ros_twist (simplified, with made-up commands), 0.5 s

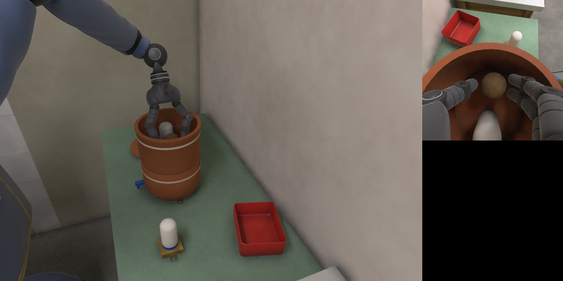R 665 18 241, 2 -47 -88, -100 -5 1, 57, tips 0 -40 176, 15 39 178, -15 40 178. Base. Camera 477 -759 761, 32 76 -56, 92 -38 1

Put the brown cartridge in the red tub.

twist: {linear: {x: 0.001, y: -0.001, z: 0.000}, angular: {x: 0.00, y: 0.00, z: 0.00}}
gripper: {position: 0.035}
thumb: {thumb_x: 0.000, thumb_y: 0.024, thumb_z: 0.000}
index: {index_x: 0.000, index_y: -0.024, index_z: 0.000}
middle: {middle_x: 0.000, middle_y: -0.024, middle_z: 0.000}
cmd_vel: {linear: {x: 0.000, y: 0.000}, angular: {z: 0.000}}
